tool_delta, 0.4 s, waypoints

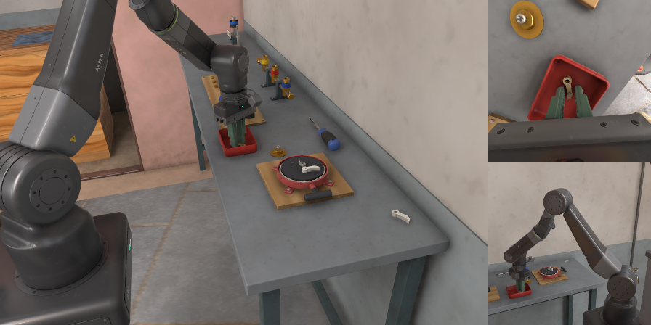R -49 519 938, 0 100 0, -72 0 -70, 17. Base. Camera 542, -3 53 84, 100 6 0

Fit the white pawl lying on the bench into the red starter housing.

R500500488500500500505 B500500500
